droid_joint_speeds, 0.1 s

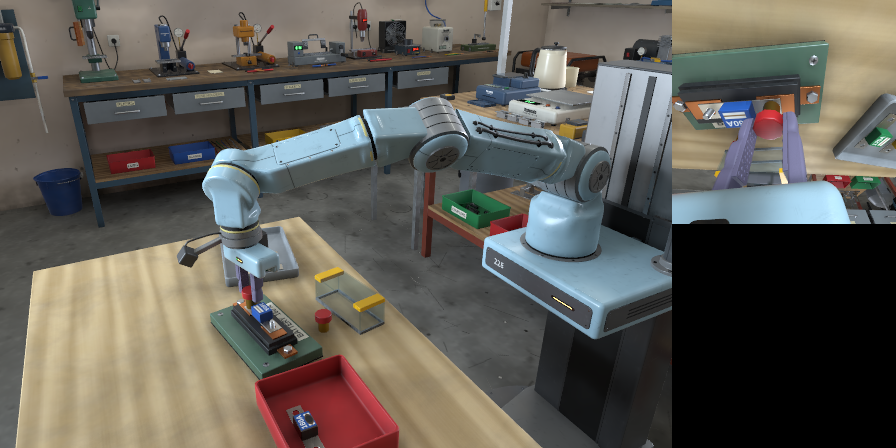R joints -8 67 -37 45 8 90 118, 759 -43 930, 0 0 -100, 30 -95 0, 28. Torso joints 527. Base. Camera 946 729 1399, -38 -82 -42, -90 43 -2

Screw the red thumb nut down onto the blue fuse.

[-0.02, 0.02, -0.11, 0.02, 0.09, 0.03, 0.50, 1.00, 0.000, 0.000, 0.000, 0.00]
